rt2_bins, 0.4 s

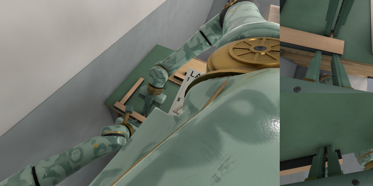R 249 -312 17, -6 49 -87, -99 -11 1, 6. L 244 -246 18, 7 -65 -76, -99 -11 0, 20. Base. Head -52 54. Camera 84 -57 604, 36 -46 -81, -78 -62 0

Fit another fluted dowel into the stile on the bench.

0 128 122 128 128 126 128 206 128 128 128 128 128 128 208 128 128 128 128 128
